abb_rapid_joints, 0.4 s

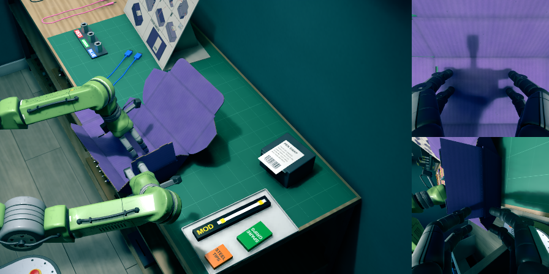R joints 22 -15 73 40 106 -136 132, 497 -153 897, 9 81 -58, 4 -59 -81, 32, tips 19 -23 146, 18 24 146, -18 23 146, -18 -24 146. L joints -19 -12 71 41 25 -101 144, 566 56 823, 31 2 -95, 6 -100 0, 101, tips 18 58 147, 18 -58 147, -18 -58 147, -18 59 147. Torso joints 675. Base. Camera 205 -1008 2033, 35 58 -73, 86 -51 0
T_ROB_R: MoveAbsJ [21.7,-15.0,72.9,39.6,105.6,-135.7,132.0], vmax, fine, tool0;
T_ROB_R: g_MoveTo 31.5;
T_ROB_R: Set_thumb [19.0,-23.3,146.3];
T_ROB_R: Set_index [18.4,24.2,146.4];
T_ROB_R: Set_middle [-18.4,23.5,146.4];
T_ROB_R: Set_ring [-18.4,-23.8,146.3];
T_ROB_L: MoveAbsJ [-19.4,-11.7,71.0,41.2,24.6,-101.1,143.8], vmax, fine, tool0;
T_ROB_L: g_MoveTo 100.6;
T_ROB_L: Set_thumb [18.4,58.4,146.9];
T_ROB_L: Set_index [18.4,-58.1,147.1];
T_ROB_L: Set_middle [-18.4,-58.2,146.7];
T_ROB_L: Set_ring [-18.4,58.8,147.0];
Set_torso [675.3];
Set_base [0.0,0.0,0.0];

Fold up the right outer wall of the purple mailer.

T_ROB_R: MoveAbsJ [15.2,-13.7,71.2,37.3,105.2,-132.2,132.3], vmax, fine, tool0;
T_ROB_R: g_MoveTo 34.5;
T_ROB_R: Set_thumb [19.1,-25.9,147.0];
T_ROB_R: Set_index [18.4,24.4,146.4];
T_ROB_R: Set_middle [-18.4,23.8,146.5];
T_ROB_R: Set_ring [-18.4,-24.1,146.4];
T_ROB_L: MoveAbsJ [-19.3,-12.1,69.3,41.4,23.7,-98.6,142.0], vmax, fine, tool0;
T_ROB_L: g_MoveTo 100.8;
T_ROB_L: Set_thumb [18.4,58.5,146.9];
T_ROB_L: Set_index [18.4,-58.4,147.1];
T_ROB_L: Set_middle [-18.4,-47.7,148.7];
T_ROB_L: Set_ring [-18.4,52.8,147.8];
Set_torso [674.4];
